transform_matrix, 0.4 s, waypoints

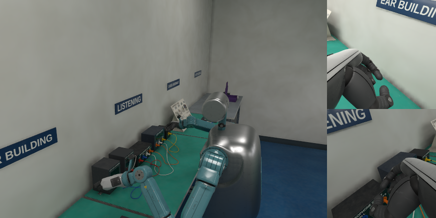R 525 -383 1091, 72 42 -55, 50 -87 0, 8, tips 17 31 106, 18 63 108, 7 44 74. L 525 381 1091, 73 -42 -55, -50 -87 0, 7, tips 17 -31 106, 18 -63 108, 6 -44 74. Base. Camera -82 1181 1710, 35 -90 -26, -93 -37 1
right matrix: 0.476 0.500 0.724 0.525 0.272 -0.866 0.420 -0.383 0.837 -0.003 -0.548 1.091; gripper: 0.008; thumb: 0.017 0.031 0.106; index: 0.018 0.063 0.108; middle: 0.007 0.044 0.074
left matrix: 0.472 -0.502 0.725 0.525 -0.273 -0.865 -0.421 0.381 0.838 0.001 -0.545 1.091; gripper: 0.007; thumb: 0.017 -0.031 0.106; index: 0.018 -0.063 0.108; middle: 0.006 -0.044 0.074
base: 0.000 0.000 0.000

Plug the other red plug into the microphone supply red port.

done
